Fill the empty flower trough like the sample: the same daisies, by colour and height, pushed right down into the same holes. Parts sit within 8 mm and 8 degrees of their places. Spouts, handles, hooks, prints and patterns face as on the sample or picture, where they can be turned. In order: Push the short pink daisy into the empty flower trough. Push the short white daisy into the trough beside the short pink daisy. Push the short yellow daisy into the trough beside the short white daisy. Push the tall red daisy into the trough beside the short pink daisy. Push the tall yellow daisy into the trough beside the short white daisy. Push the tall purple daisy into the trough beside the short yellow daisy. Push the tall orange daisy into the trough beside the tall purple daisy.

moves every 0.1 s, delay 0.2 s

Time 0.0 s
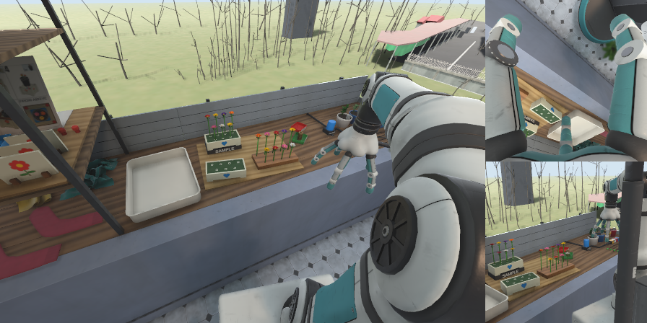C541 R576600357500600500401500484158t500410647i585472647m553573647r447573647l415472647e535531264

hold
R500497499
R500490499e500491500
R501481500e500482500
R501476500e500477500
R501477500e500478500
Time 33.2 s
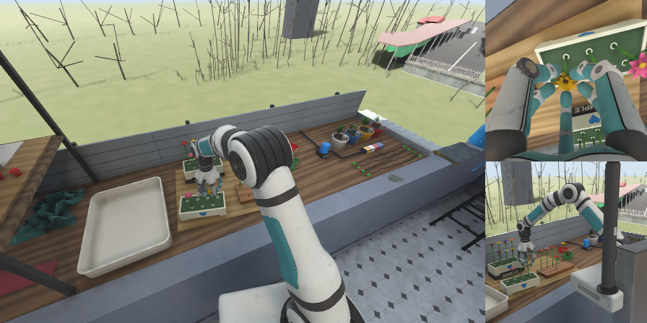C541 R459670392501600497448503586034t500475647i520494645m516520647r486519647l476493646e505555319

R512474506501498501500t500496500i507497501m502504500r496505500l495498500
R523476514500496500500
R532480521500494500500r500500501
R540485528500492500500
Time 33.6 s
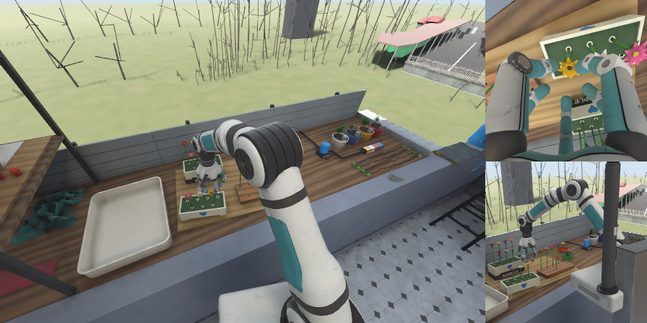C541 R462661394500600500447499585050t500467647i531490646m520526646r480527646l469490646e508551316

R545489531500491500500
R547493532500491500500l500500501
R547494532500491500500
R548496532500491499500
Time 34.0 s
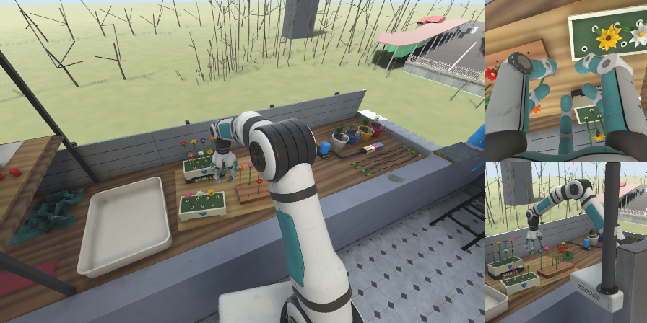C541 R479656406500600500437500578050t500467647i531490646m520526646r480527647l469489646e515551319

R548497532501491499500
R547499531501491500500
R546499531500492500500
R544501528500493500500
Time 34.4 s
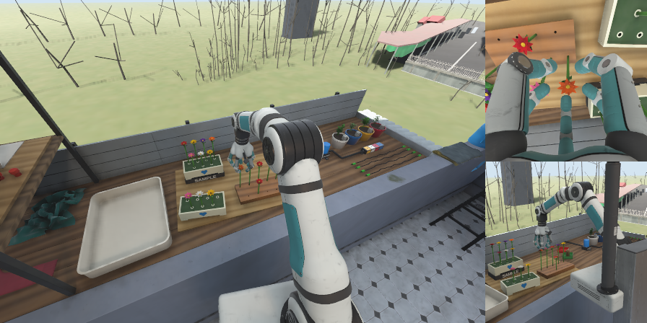C541 R498654420500600500427500568050t500467647i531490646m520526646r480527647l468489647e522555326

R539502525501494500500
R531503519
R522504513
R512505506
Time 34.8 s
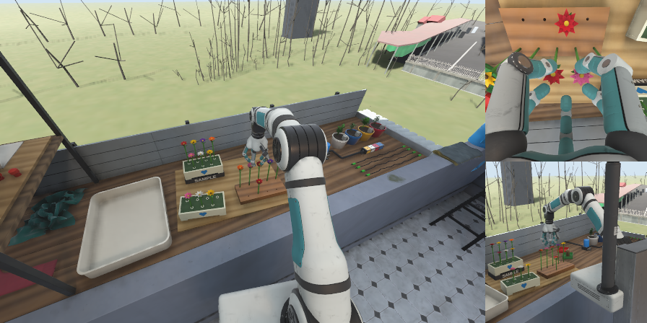C541 R516655432499600500421500561050t500467647i531490646m520526646r481527647l468489647e528562334

R504505501
R501504499
hold
hold
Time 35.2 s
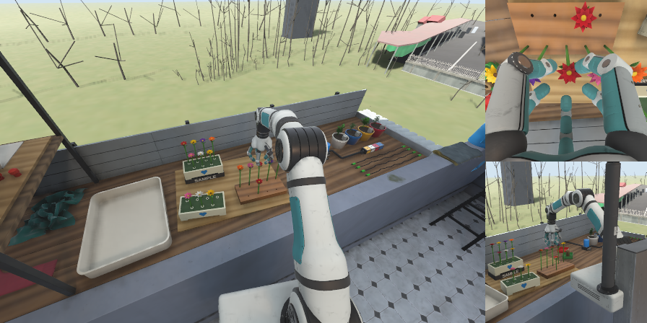C541 R520658434500600500421500561050t500467647i531490646m520526646r481527647l468489647e530565337

hold
hold
hold
R500499498
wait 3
R501504499t500503500i498501501m498498500r502497500l504502500
